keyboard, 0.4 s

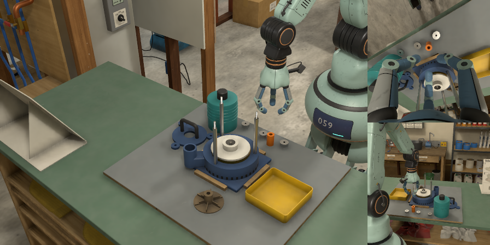R 230 782 1145, 0 100 0, -17 0 -99, 39, tips 0 -28 146, 24 14 146, -24 14 146. Camera 1802, -4 58 81, 100 6 0

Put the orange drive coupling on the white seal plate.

> f56
